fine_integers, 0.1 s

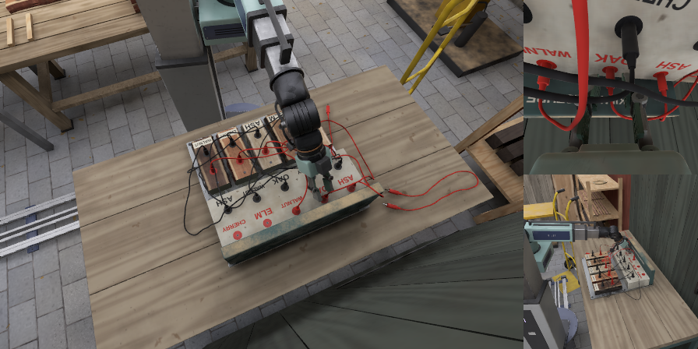R 205 -675 928, 27 -49 -83, 87 49 0, 30. Base. Camera 14 -905 1606, 5 41 -91, 99 -13 -1
20469,-67509,92774,13108,22484,-4006,2973,0,0,0

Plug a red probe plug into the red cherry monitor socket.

20225,-64970,96974,14787,23000,-3484,2970,14,2,0
